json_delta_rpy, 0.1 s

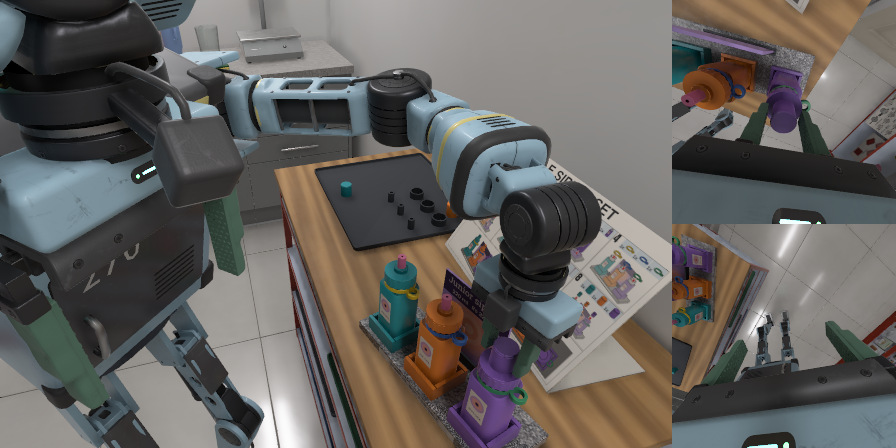R 395 -174 458, 0 0 -100, 0 -100 0, 110. L 599 123 201, 0 0 -100, 85 -52 0, 43. Base. Camera 587 -290 658, -40 71 -57, 88 48 -2

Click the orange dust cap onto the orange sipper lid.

{"left": {"position": {"x": 0.1, "y": -0.1, "z": 2.8}}}
